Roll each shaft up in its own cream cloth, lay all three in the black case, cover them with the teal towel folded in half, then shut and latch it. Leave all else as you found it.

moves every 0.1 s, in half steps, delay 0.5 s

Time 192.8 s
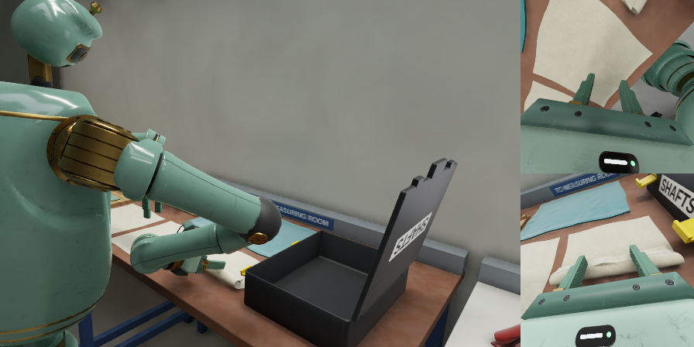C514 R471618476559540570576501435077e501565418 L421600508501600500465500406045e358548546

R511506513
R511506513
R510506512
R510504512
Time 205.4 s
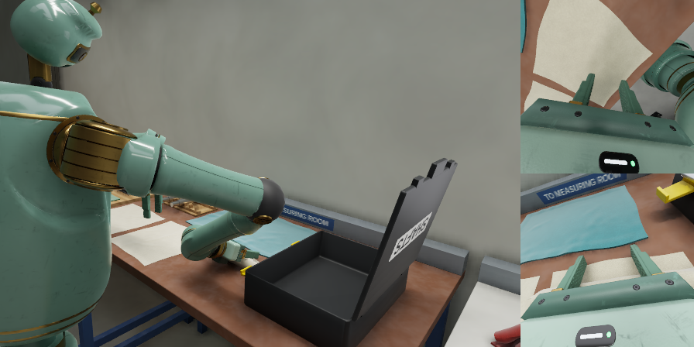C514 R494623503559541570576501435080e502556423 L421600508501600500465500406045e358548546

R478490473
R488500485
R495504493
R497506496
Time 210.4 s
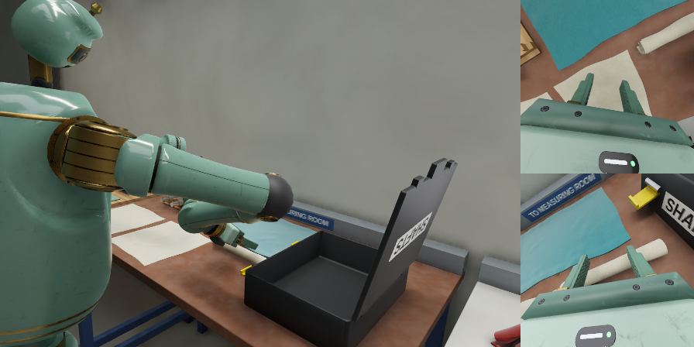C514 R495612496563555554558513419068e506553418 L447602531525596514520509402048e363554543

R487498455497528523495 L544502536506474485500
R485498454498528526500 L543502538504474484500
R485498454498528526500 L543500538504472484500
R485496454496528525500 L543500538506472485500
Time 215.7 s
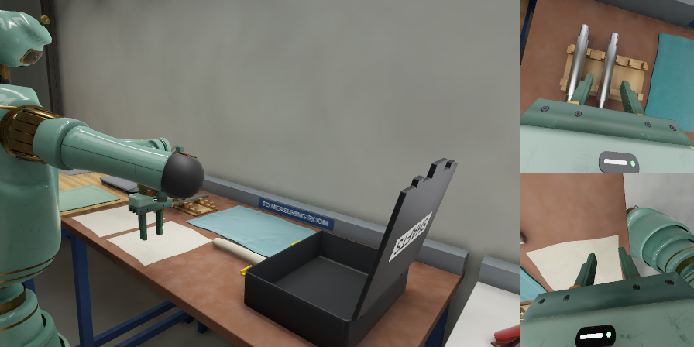C514 R426608485500600500436500423040e461545423 L427606601537582544576500435048e334558574

L505524507
L503518504501500498491
L501510503500500500500
L501506503
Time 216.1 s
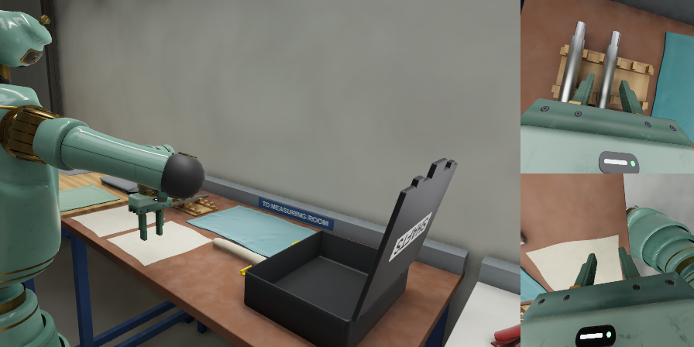C514 R427608485500600500436500423040e461545423 L430614604536582544576500435046e338560571

hold
hold
hold
L498498499500500500486
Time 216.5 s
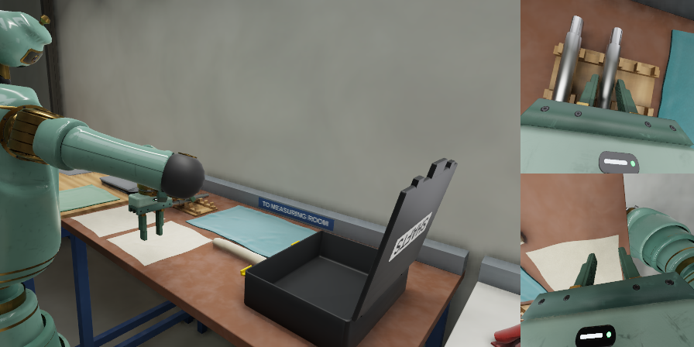C514 R427608485500600500436500423040e461545423 L431619605537582544576500435032e341561568

hold
hold
hold
L500498500500500500490
hold
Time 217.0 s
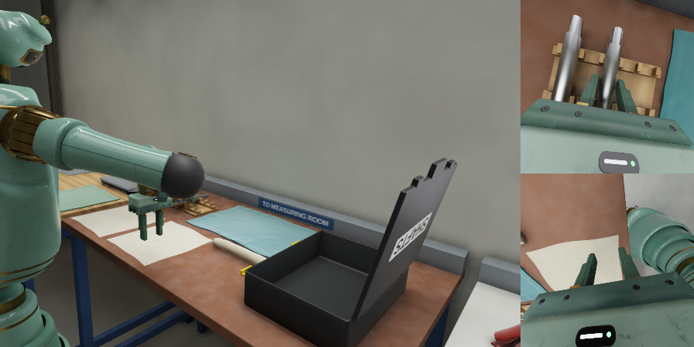C514 R427608485500600500436500423040e461545423 L432619605537582544576500435032e341561567

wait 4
L498494499
L498490499
L499480497
L500470496
L498464490501504498500
L494464486501506498500
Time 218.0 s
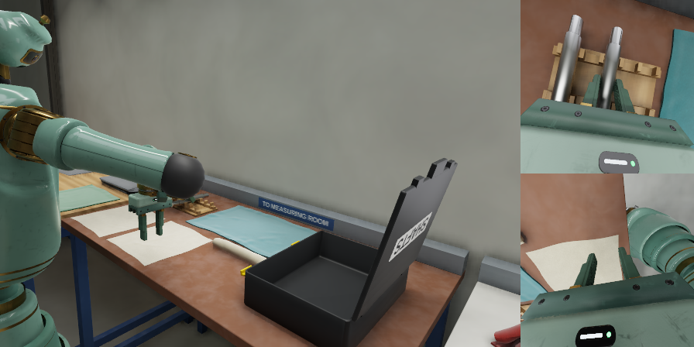C514 R427608485500600500436500423040e461545423 L432619605537582544576500435026e341561567

L489462474500510500500
L484464460500516500500e467496528
L484472449500522500500e464498526
L485482443500528500500e464504522
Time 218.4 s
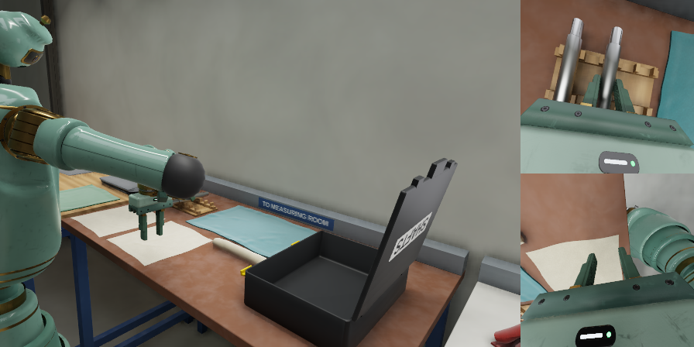C514 R427608486500600500436500423040e461545423 L432617605537582543576500435026e341561568

L488492435500532500500e467508517
L492498433500534500500e474508511
L495500432500536500500e478508509
L495502432498536499500e481508506
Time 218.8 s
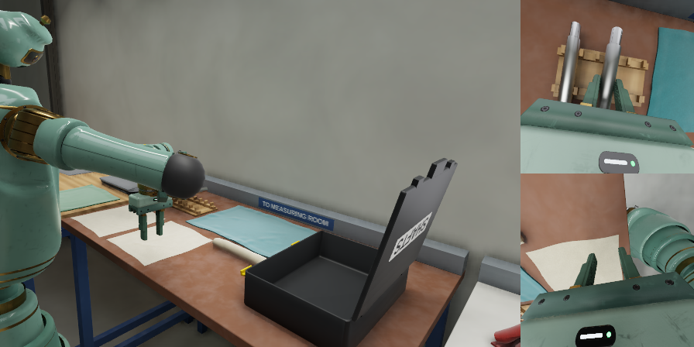C514 R427608486500600500436500423040e461545423 L430610600540582541571500430026e335560573

L495504432498534499500e484508505
L496502430501536498500e487506503
L493502431501536498500e487506503
L492502433500536500500e490506502
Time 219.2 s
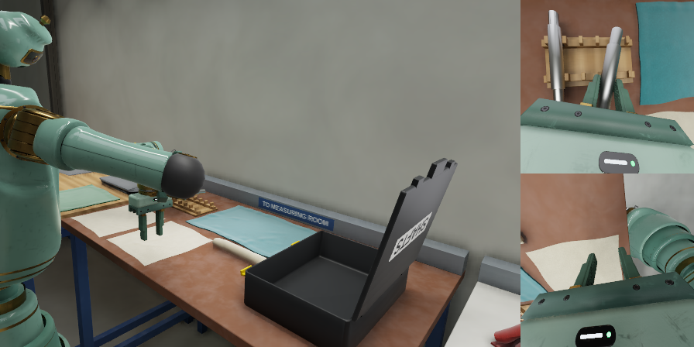C514 R427608486500600500436500423040e461545423 L427608587548582531554500416026e328561576

L491504430500536500500e496506500
L493504431500536500500e498504499
L492502433498534499500e499504497
L492502433498534499500e502504496
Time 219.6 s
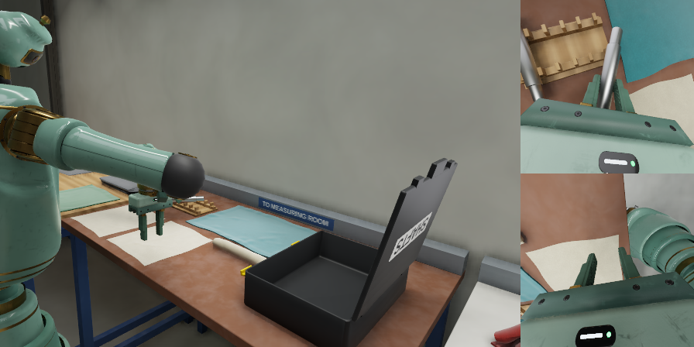C514 R427608486500600500436500423040e461545423 L426610573554582517530500405026e325563577

L493502431500536500500e505504496
L492502433500536500500e507504495
L492500433498534499500e507504495
L489500434499534497500e510504494
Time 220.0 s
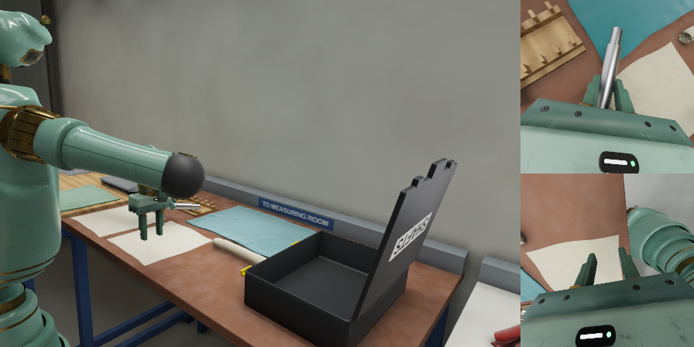C514 R427608486500600500436500423040e461545423 L425611559557582503504500400026e324564577

L487502433501536498500e513504493
L489502434500534500500e514502489
L490502436500534500500e517502489
L491504439498532499500e516504486
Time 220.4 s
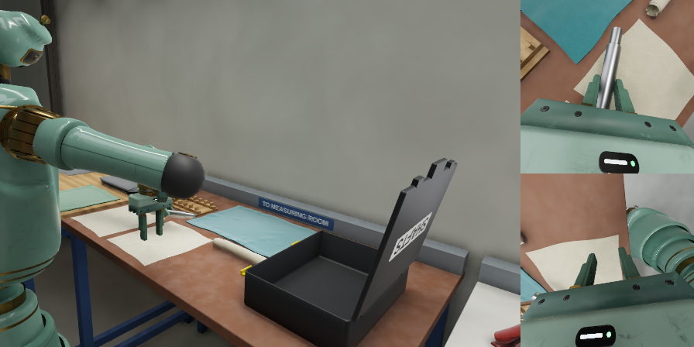C514 R427608485500600500436500423040e461545423 L424613545555582487478500402026e325565576

L490508450498526499500e514508487
L490510459500520500500e511510488
L491514469500512500500e507512490
L493516478e503512490
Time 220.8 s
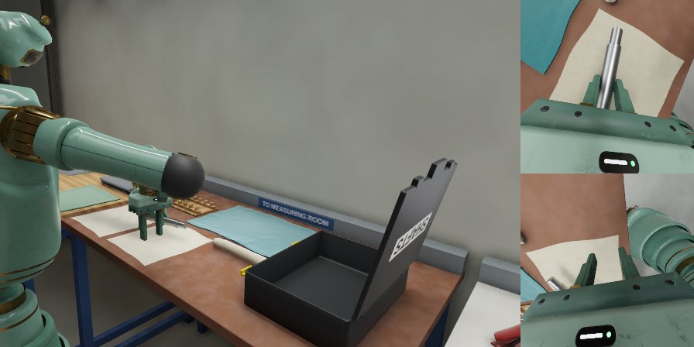C514 R427608485500600500436500423040e461545423 L422614531551582474454500411026e327566574

L496518487e499512493
L494516490e499510493
L495510493
L497504496
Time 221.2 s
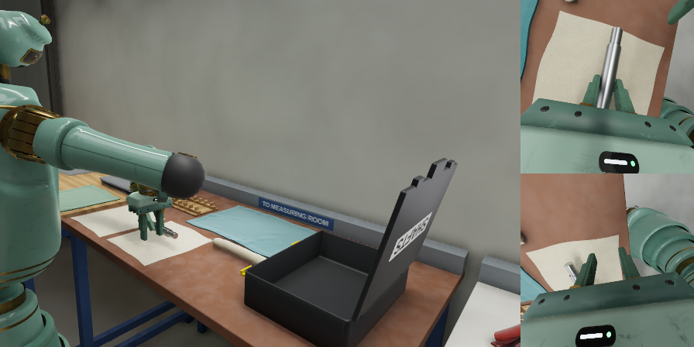C514 R427608485500600500436500423040e461545423 L420616520544582464437500422026e330568571

hold
L498496499498502499500
hold
hold
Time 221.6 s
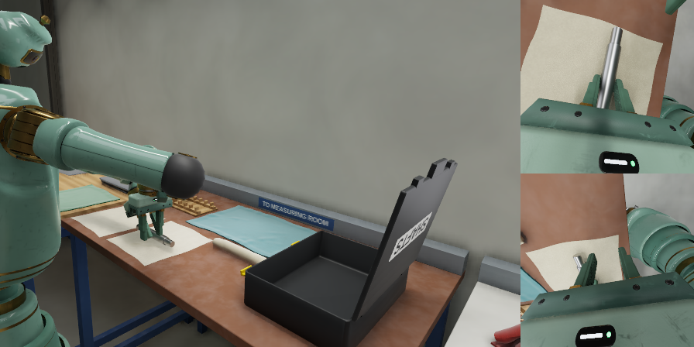C514 R427608485500600500436500423040e461545423 L419621516543582463436500423026e331571569

L498494499501500498500
hold
L498496499
L499498502
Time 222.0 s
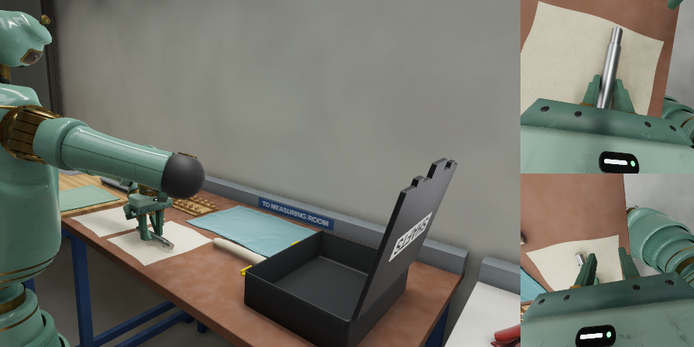C514 R427608485500600500436500423040e461545423 L419622515543582463435500424026e331571569

L499500502
L498500499
L498502499
L498502499
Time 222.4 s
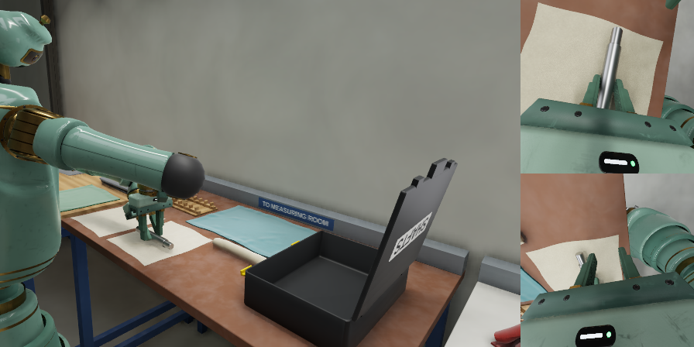C514 R427608485500600500436500423040e461545423 L419622515544582463435500424026e330571569

L498502499
L498502499
L497504501
L498496499
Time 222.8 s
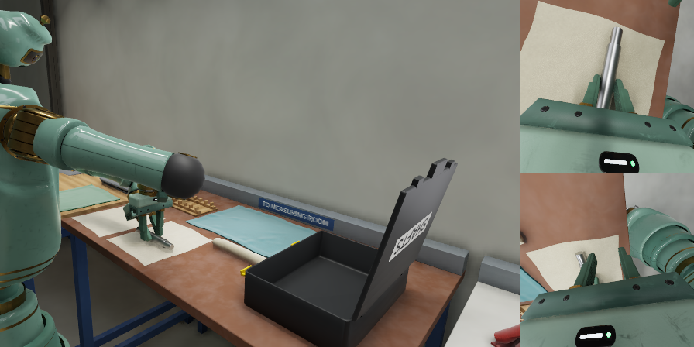C514 R427608485500600500436500423040e461545423 L419623516544582463435500424026e330572569

hold
hold
hold
hold
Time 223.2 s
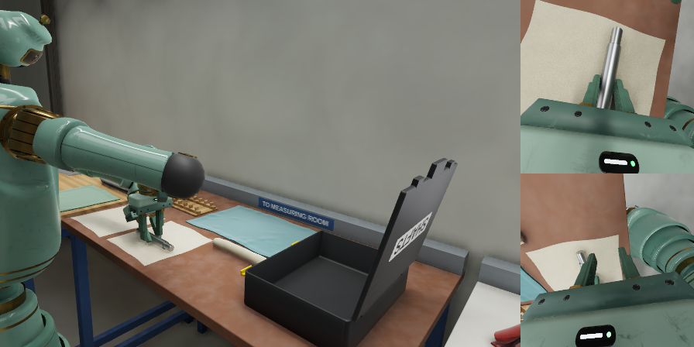C514 R427608485500600500436500423040e461545423 L419624515544582463435500424026e330572568

hold
L499496502
hold
L497498501
L497498501500498500509
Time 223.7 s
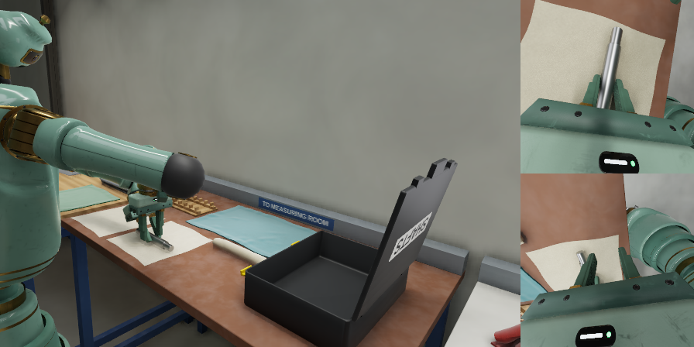C514 R427608485500600500436500423040e461545423 L419624515544582463435500424026e330572568

hold
L500502500501500503510
L500502500502500501507
L498500499500500500504
L498496499
L498492499
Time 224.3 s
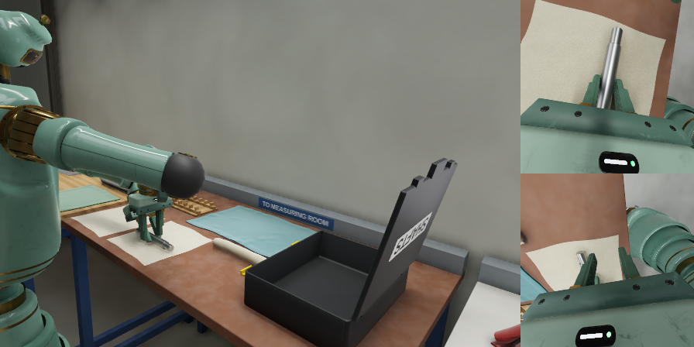C514 R427608485500600500436500423040e461545423 L419624516544582463435500424026e330572569

L497482501
L496474503
L496474503
L496482503
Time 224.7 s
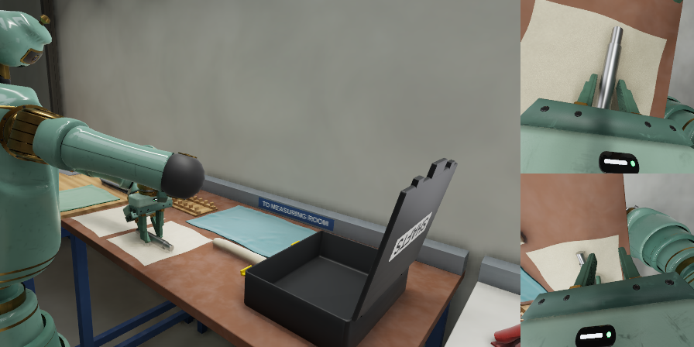C514 R427608485500600500436500423040e461545423 L419624516544582463436500424036e330572568

L497490501
hold
hold
hold
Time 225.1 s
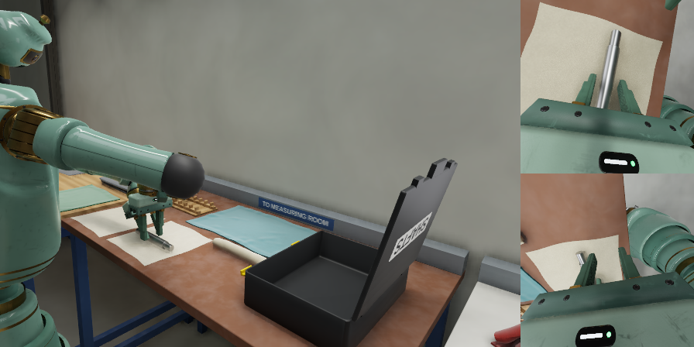C514 R427608485500600500436500423040e461545423 L418621516544582463436500424040e330571570

R497502501 L497496501
R496506503500500500497 L493490501502500501500
R494514503 L486488502504500505500
R490518506 L477488501507500508497
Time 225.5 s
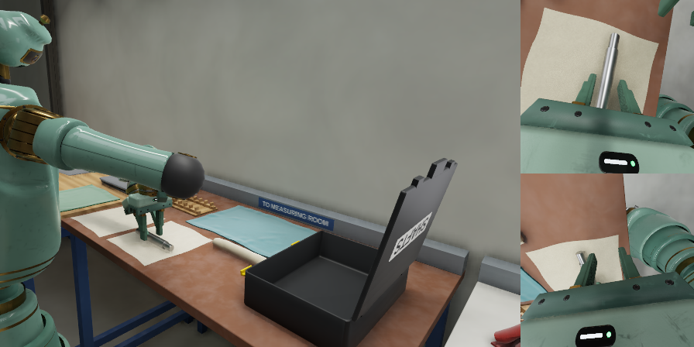C514 R427608485500600500436500423040e461545423 L418618516544582463435500424040e330569571

R489524508 L468490501511500514500
R488526510500500500495 L461494502517500520500
R488528510 L456498502521500524500
R489528508 L453502503522500527497
R490528506502502501500 L449504503524502528500
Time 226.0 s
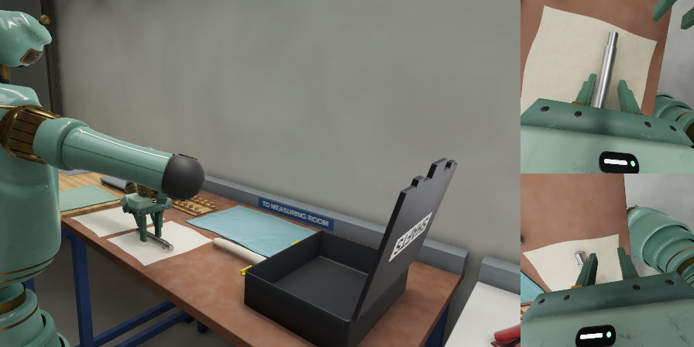C514 R426610486500600499436500423037e461546424 L416617517542584465436500424038e330568572

R493526505 L451504504524502528500
R496524503 L452504502522500527500
R497524501 L454506501522500527497
R498522499 L461508502518500523500
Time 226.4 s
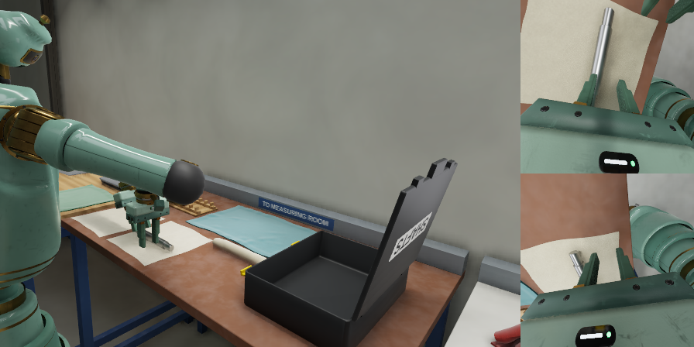C514 R423616488500600499436499423032e461550427 L408616517529592476436500423034e332562574

R498518499 L468512501514500516500
R500512500 L476518499508500511500
R500508500 L483522498504500505500
L488524496
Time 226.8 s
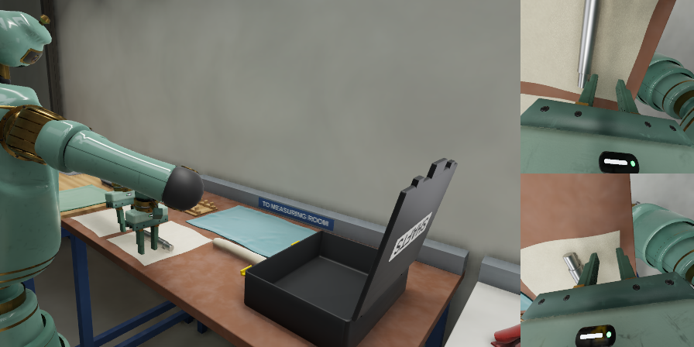C514 R422622489500600500435500424032e460554429 L397617518511599491436500424031e339554573

L493520496
L495514497
L496510500
hold
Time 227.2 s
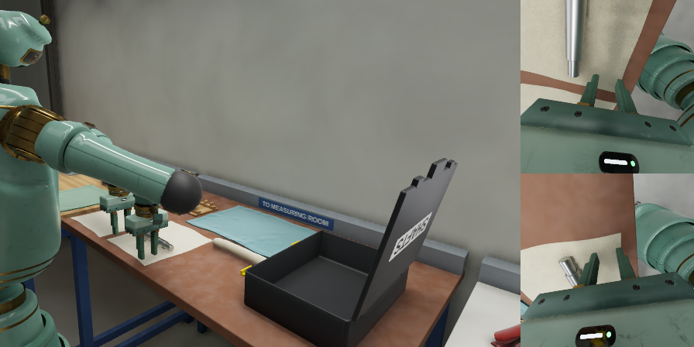C514 R422625489500600500435500424032e459556429 L391620518500600500436500424031e343550571

hold
hold
L500500500
R500502500 L500502500
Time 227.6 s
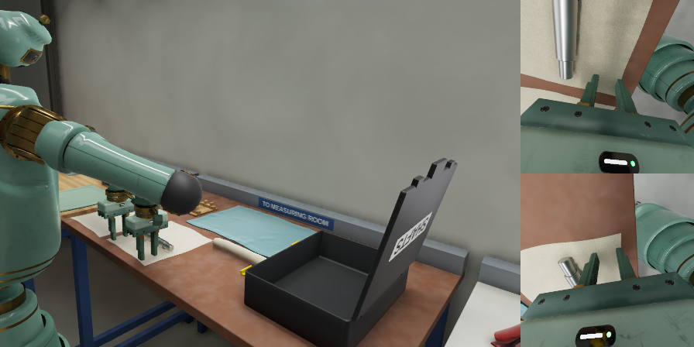C514 R422626489500600500435500424032e459556429 L390624517500600500436500423031e342553570

R500504500 L500504500
R498506499 L499504497
R498504499 L499504497
R500504500 L498504499
R500504500 L500504500
R498504499 L500504500
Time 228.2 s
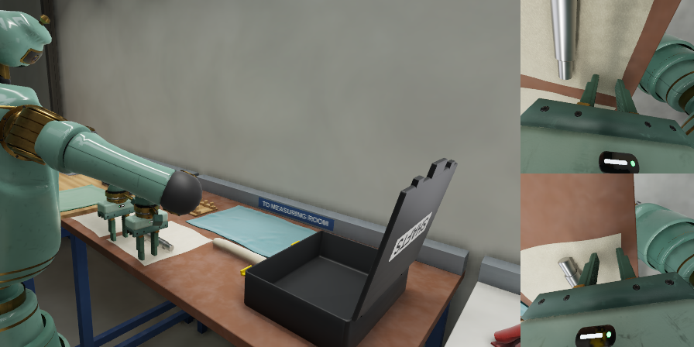C514 R422626489500600500435500424032e459556429 L390625518500600500436500424031e342554570

R498506499500500500497 L500504500
L500506500
R498504499
L500504500
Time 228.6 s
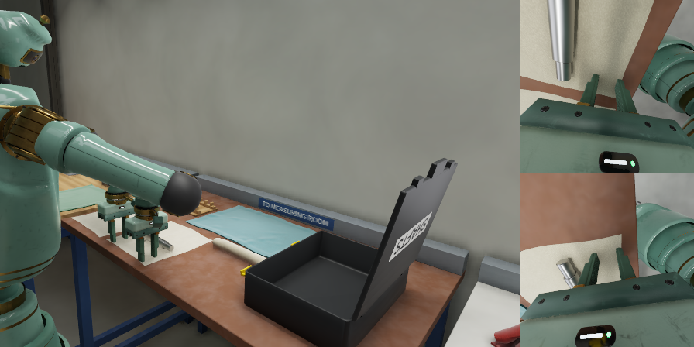C514 R422627489500600500435500424032e459557429 L390626517500600500436500424031e342554570

R500504500500500500496 L501504503502500501494
R502504501 L503502504
R503504504500500500495 L504504505500500500490
R504504505 L504504505
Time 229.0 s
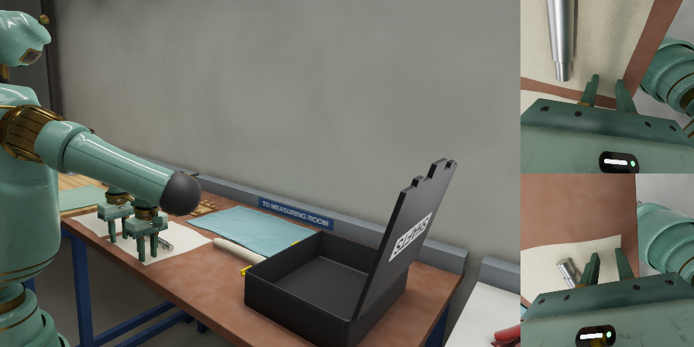C514 R422627489500600500435500424029e459557429 L390626517500600500435500424031e342555570

R504504505500500500495 L503504506500500500494
R504504505 L503504506
R506504505500500500492 L503504506502500501493
R506504505 L505504507
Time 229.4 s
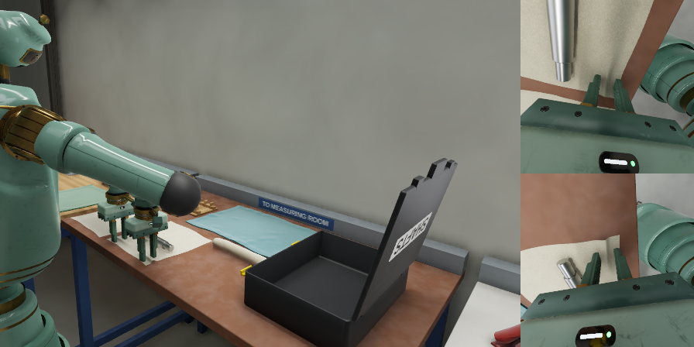C514 R422627489500600500435500424025e459557429 L390626517500600500435500424025e342554569

R504504505500500500495 L505504507500500500495
R504504505 L505504507
R504504505
hold
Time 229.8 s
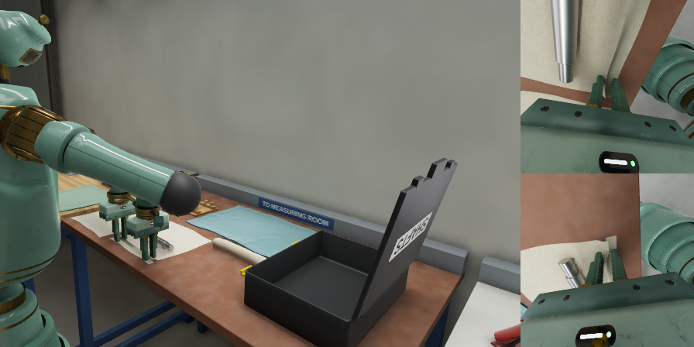C514 R423627490500600500435500424015e459557429 L391626518500600499435499424015e342555570

hold
hold
hold
hold
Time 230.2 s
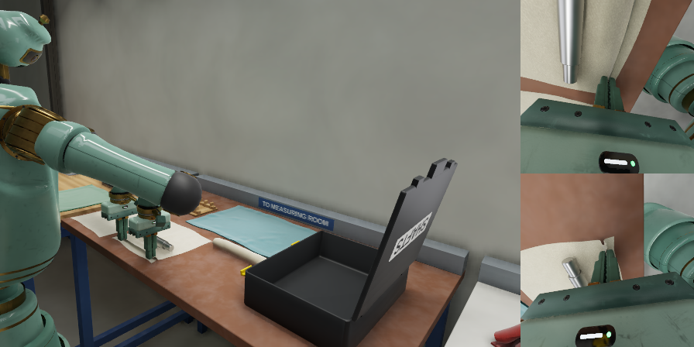C514 R424627491500600500435500424002e459557430 L392626519500600499435499424002e342555570

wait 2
R502498501497500501500 L501500503
R504492502 L502492505499500502500
R504482502496500503500 L502484505496500503500
R503476504495500504500 L503476504495500504500
R504474505493500505500 L504474505495500504500
R507476508493500505500 L507474508495500506500
R508476511493500505500 L508476511493500505500
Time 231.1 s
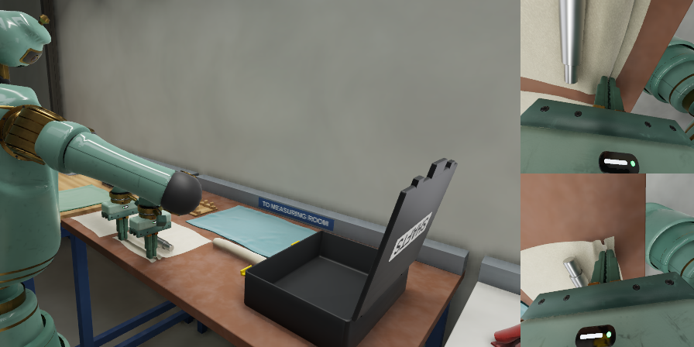C514 R424627492500600500435499424002e459557430 L392626520500600500435499424002e342554570

R510478512493500505500 L509478509493500505500
R511480513493500505500 L510480512493498505500
R511482513493500505500 L511484513493500505500
R512484515493500505500 L514486516492500507500
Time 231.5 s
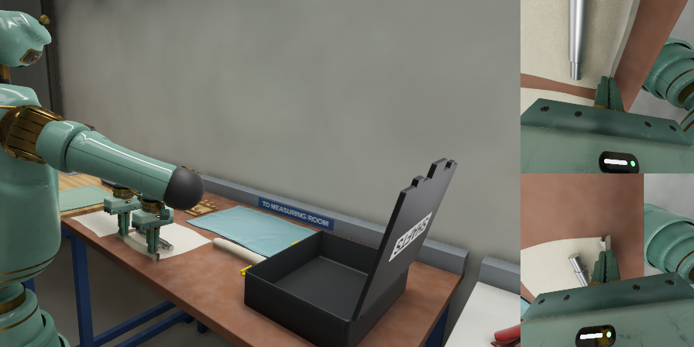C514 R425622492497600496435495424002e460554432 L393622521497600497435496424002e342552571

R513488518492500507500 L514488516492500507500
R515492519492500507500 L514492516492500507500
R516494517492500507500 L513496518492500507500
R516498517492500507500 L515498519492500507500
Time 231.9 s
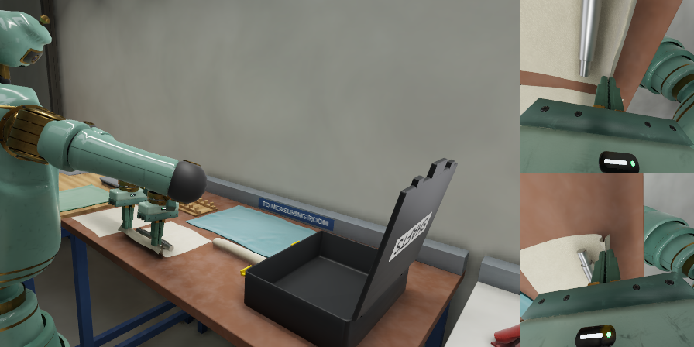C514 R427618495493599491436489424002e461551435 L395617523493599491436489424002e342549572

R513502518492500507500 L514502516494500508500
R513506518492500507500 L514506516494500508500
R514508516491500509500 L512508515492498507500
R512510515489500508500 L511510514489498508500
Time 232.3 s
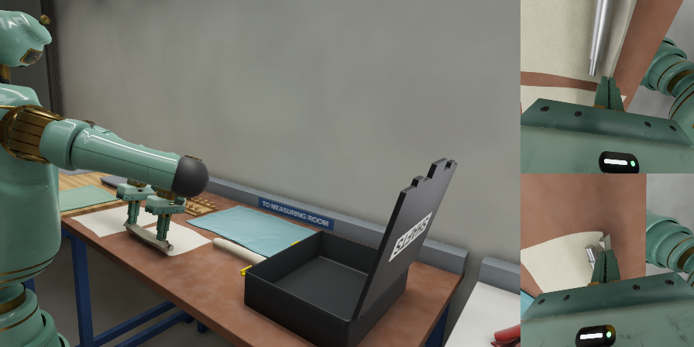C514 R430615499488598485436481425002e461550440 L398615527488598486436481425002e343548571

R511514513489500508500 L510512512489500508500
R510516512489500508500 L510514512489500508500
R510516512491500509500 L510514512491500509500
R508512511492500507500 L508512511493500505500
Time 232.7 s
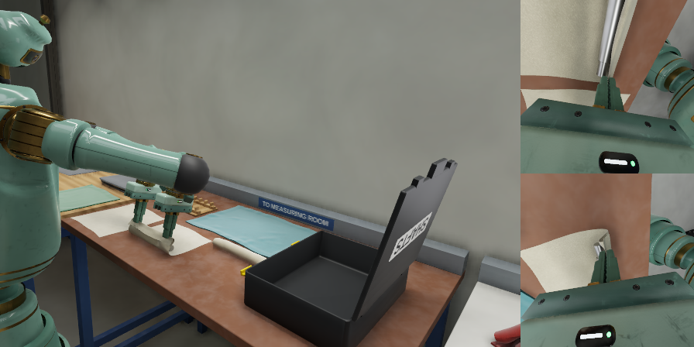C514 R433616502483596479438473427002e461550445 L401615530482596480438473427002e345549569

R506508505495500504500 L505508507495500504500
R501504503 L503504504
hold
hold
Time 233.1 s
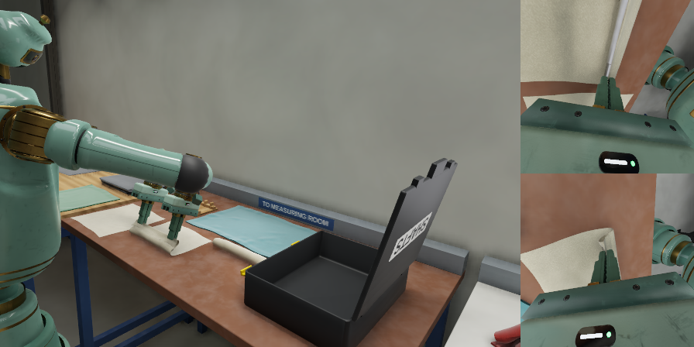C514 R436619505476593471440463429002e459551451 L403618533476593472440463429002e347552566

hold
R500500500
R502500501498500499510 L501500503500500500510
R503502504498500499505 L503502504500500500505
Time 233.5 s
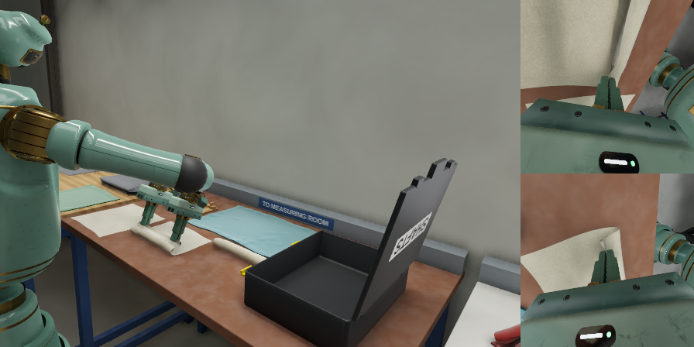C514 R437621507473591468441458431002e458553455 L405620535473591468442458430002e350554563

R503502504500500500503 L503502504
R503502504 L504502502500500500506
R503500504500500500506 L504500502500500500513
L503500504
R503498504500500500503 L502498505500500500503
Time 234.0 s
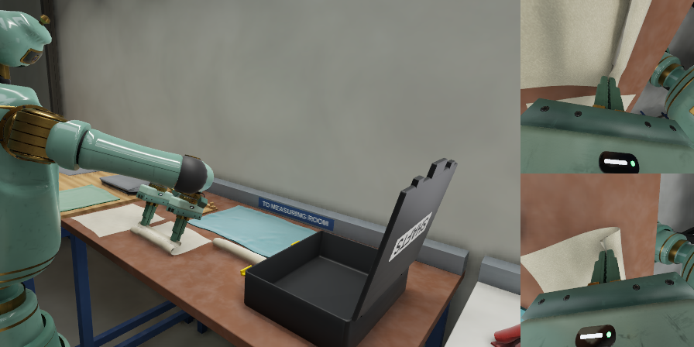C514 R437621507473591468441458431007e458553455 L405620535473591469442458430010e350554562

R506490505 L503490506
R507482508 L506482505
R507476508 L509476509
R508474511500500500503 L508474511500500500503
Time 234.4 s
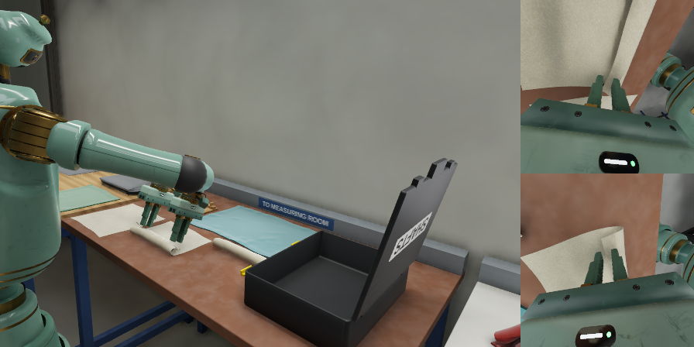C514 R438621508473591468441458431016e458553456 L406621536473591468442458430016e350554561

R507478508 L507478508
R505484507 L504484505
L504490502
R500496500
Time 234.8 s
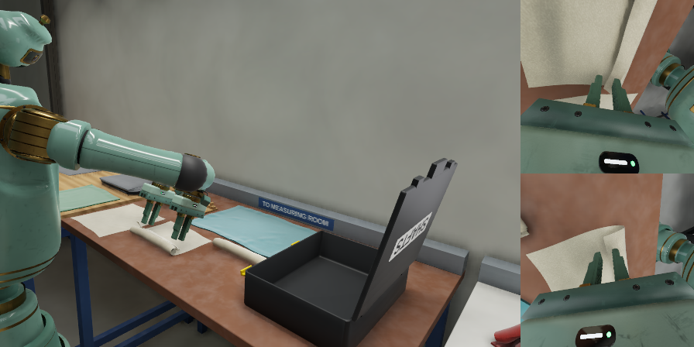C514 R439620509473591468441458431019e458552457 L407619537473591468442458430019e351553561

hold
hold
hold
hold
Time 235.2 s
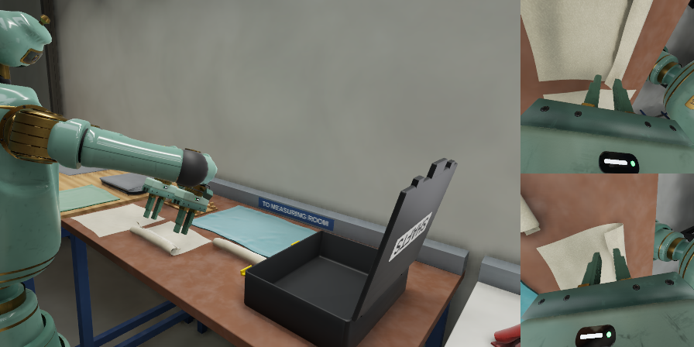C514 R441615511473591468441458431022e458549459 L408615539472591468442458431022e352550561

R498500499501498498500 L497498505501496498500
R497500501503494495504 L494494512502492496503
R495500502506486489500 L491488522504486493500
R493498501506482485504 L489486530506480492505
R491498500507478481500 L487482538510474489500
R488498501508474480504 L487478543508470488500
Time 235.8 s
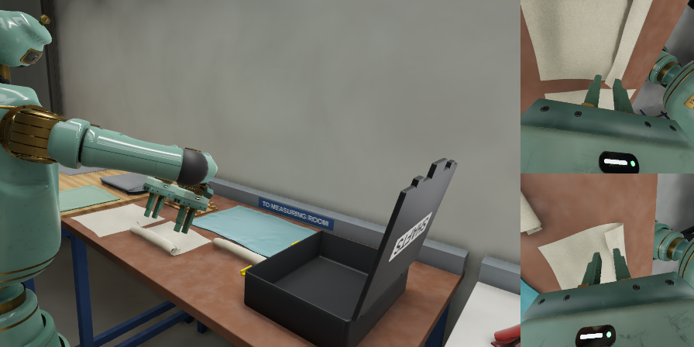C514 R441615511473591467441458431022e458549459 L408614539472591468442458430022e353550561

R488498501508472480500 L485476546509468487500
R489498503508472480504 L485478546509468487505
R489498503511472479500 L484478548510470489500
R489496503511472479504 L484478548510470489503
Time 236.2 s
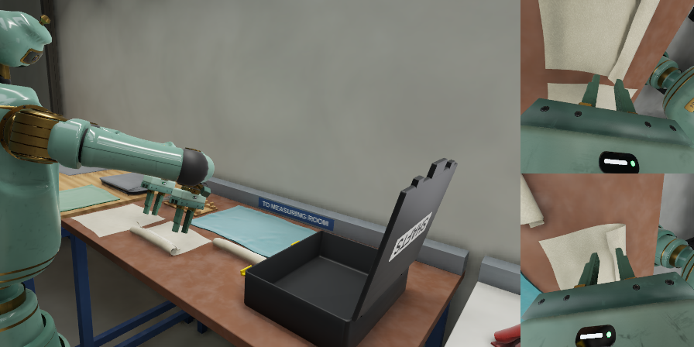C514 R440615512482593468445464425030e458549459 L407612544479593469447463424027e347549567

R490496502508472480500 L489482548508470488500
R489496503508472480504 L493484548509468487500
R488498505509472478500 L500490547511468488500
R489496503509474478504 L506494546511470488503
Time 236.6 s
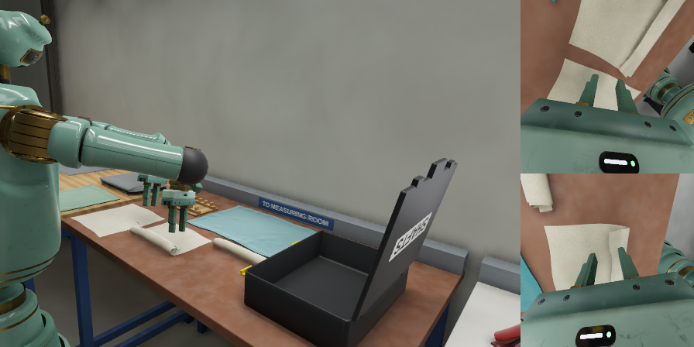C514 R438615512502596473456476413038e458548459 L404608553495596473463473411032e336545578

R489496503508474480500 L510498546511470488500
R488496505508472480504 L512500547511468488500
R487496504509472478500 L514502548511468488500
R487494504509472478504 L514502548511470488503
